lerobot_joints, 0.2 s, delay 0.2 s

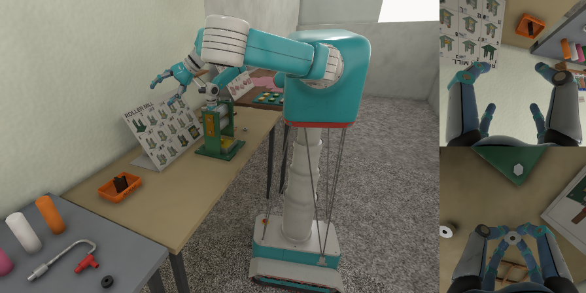R joints 65 40 -84 75 -101 66 -106, 508 -225 39, 1 0 -100, 91 -41 1, 21, tips 0 -18 122, 17 0 122, 0 17 122, -17 0 122. L joints 97 67 -85 121 -128 75 -134, 546 237 381, 77 10 -63, -53 66 -54, 96, tips 0 55 123, 55 0 123, 0 -55 123, -55 0 123. Torso joints 492. Base. Camera 152 1015 619, 22 -84 -49, -97 -22 -6
{"right_j1.pos": 65.5, "right_j2.pos": 40.4, "right_j3.pos": -83.9, "right_j4.pos": 75.2, "right_j5.pos": -100.6, "right_j6.pos": 66.4, "right_j7.pos": -105.8, "right_grip.pos": 17, "right_thumb_x.pos": 0.0, "right_thumb_y.pos": -17.6, "right_thumb_z.pos": 122.1, "right_index_x.pos": 17.4, "right_index_y.pos": 0.0, "right_index_z.pos": 121.8, "right_middle_x.pos": 0.0, "right_middle_y.pos": 17.1, "right_middle_z.pos": 122.1, "right_ring_x.pos": -17.2, "right_ring_y.pos": 0.0, "right_ring_z.pos": 122.3, "left_j1.pos": 96.8, "left_j2.pos": 67.2, "left_j3.pos": -85.2, "left_j4.pos": 121.3, "left_j5.pos": -128.5, "left_j6.pos": 75.1, "left_j7.pos": -134.4, "left_grip.pos": 76, "left_thumb_x.pos": 0.0, "left_thumb_y.pos": 54.7, "left_thumb_z.pos": 123.3, "left_index_x.pos": 55.1, "left_index_y.pos": 0.0, "left_index_z.pos": 123.0, "left_middle_x.pos": 0.0, "left_middle_y.pos": -55.0, "left_middle_z.pos": 123.5, "left_ring_x.pos": -54.7, "left_ring_y.pos": 0.0, "left_ring_z.pos": 123.3, "t1.pos": 492.0, "forward.pos": 0.0, "left.pos": 0.0, "turn_left.pos": 0.0}

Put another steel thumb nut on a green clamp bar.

{"right_j1.pos": 73.5, "right_j2.pos": 47.7, "right_j3.pos": -81.1, "right_j4.pos": 86.9, "right_j5.pos": -94.9, "right_j6.pos": 74.5, "right_j7.pos": -118.2, "right_grip.pos": 5, "right_thumb_x.pos": 0.0, "right_thumb_y.pos": -8.6, "right_thumb_z.pos": 118.1, "right_index_x.pos": 4.4, "right_index_y.pos": 0.0, "right_index_z.pos": 115.8, "right_middle_x.pos": 0.0, "right_middle_y.pos": 3.0, "right_middle_z.pos": 115.1, "right_ring_x.pos": -3.2, "right_ring_y.pos": 0.0, "right_ring_z.pos": 115.3, "left_j1.pos": 96.8, "left_j2.pos": 67.2, "left_j3.pos": -85.2, "left_j4.pos": 121.3, "left_j5.pos": -128.5, "left_j6.pos": 75.1, "left_j7.pos": -134.4, "left_grip.pos": 77, "left_thumb_x.pos": 0.0, "left_thumb_y.pos": 55.4, "left_thumb_z.pos": 123.3, "left_index_x.pos": 55.4, "left_index_y.pos": 0.0, "left_index_z.pos": 123.1, "left_middle_x.pos": 0.0, "left_middle_y.pos": -54.9, "left_middle_z.pos": 123.5, "left_ring_x.pos": -55.8, "left_ring_y.pos": 0.0, "left_ring_z.pos": 123.1, "t1.pos": 492.0, "forward.pos": 0.0, "left.pos": 0.0, "turn_left.pos": 0.0}
